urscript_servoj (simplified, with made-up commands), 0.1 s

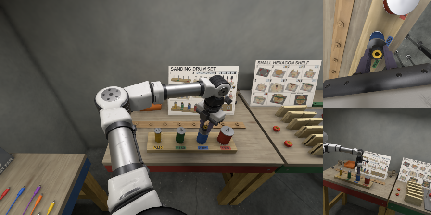R joints -29 98 90 106 82 88 -24, 685 -203 133, 0 0 -100, -80 -60 0, 29. Torso joints 674. Base. Head 0 41. Camera 254 0 633, 75 0 -66, 0 -100 0
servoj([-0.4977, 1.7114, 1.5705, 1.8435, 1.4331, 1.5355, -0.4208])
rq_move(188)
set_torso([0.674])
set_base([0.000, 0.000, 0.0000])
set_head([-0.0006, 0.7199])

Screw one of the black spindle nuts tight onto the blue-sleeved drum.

servoj([-0.4975, 1.6922, 1.5604, 1.8448, 1.4502, 1.5506, 0.0644])
rq_move(254)
set_base([0.000, 0.000, -0.0001])
set_head([-0.0017, 0.7201])
